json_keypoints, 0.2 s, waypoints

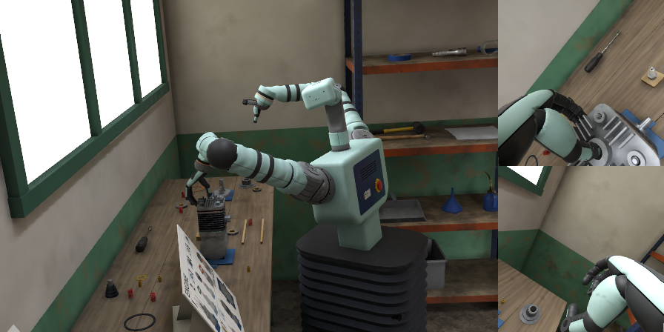R 602 -324 370, 40 -12 -91, 44 -85 30, 21, tips 14 16 91, 13 63 92, 6 36 62. L 447 279 220, -24 -12 -96, -84 -47 27, 36, tips 12 -14 104, 18 -62 105, 4 -62 105. Base. Camera -754 1749 886, 54 -79 -28, -84 -54 -7
{"right": {"points": [553.3, -310.4, 479.3, 592.9, -307.0, 364.2, 610.7, -341.6, 376.5], "thumb": [13.6, 16.2, 90.9], "index": [13.5, 62.8, 91.7], "middle": [5.6, 36.4, 62.3]}, "left": {"points": [476.3, 292.8, 336.0, 423.7, 265.7, 228.0, 470.4, 291.8, 212.9], "thumb": [12.3, -13.8, 104.5], "index": [17.7, -61.9, 105.3], "middle": [3.8, -62.1, 105.3]}, "base": [0.0, 0.0, 0.000]}

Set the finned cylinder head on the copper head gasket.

{"right": {"points": [553.7, -311.3, 479.1, 592.9, -307.6, 363.9, 610.9, -341.6, 376.1], "thumb": [13.6, 16.3, 90.9], "index": [13.4, 62.8, 91.6], "middle": [5.6, 35.7, 61.0]}, "left": {"points": [476.8, 293.4, 332.1, 429.6, 269.1, 222.6, 464.0, 288.4, 211.2], "thumb": [13.3, -27.4, 102.4], "index": [17.4, -52.0, 103.0], "middle": [3.9, -56.7, 104.1]}}
